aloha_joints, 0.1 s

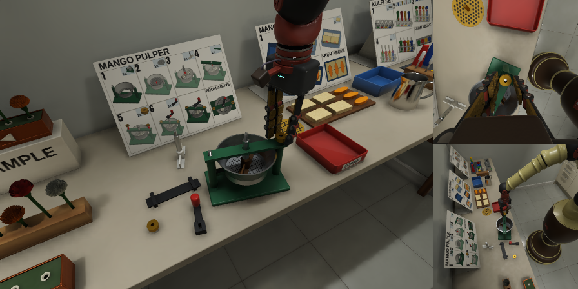R joints 11 17 30 86 0 47 63, 614 -113 155, 0 0 -100, -96 -27 0, 34. Torso joints 255. Base. Camera 256 168 506, 72 -24 -65, -37 -93 -7
[0.195, 0.290, 0.521, 1.502, 0.007, 0.820, 1.093, 0.26, 0.255, 0.000, 0.000, 0.000]

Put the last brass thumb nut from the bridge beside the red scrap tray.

[0.193, 0.291, 0.522, 1.502, 0.003, 0.820, 1.613, 0.23, 0.255, 0.000, 0.000, 0.000]
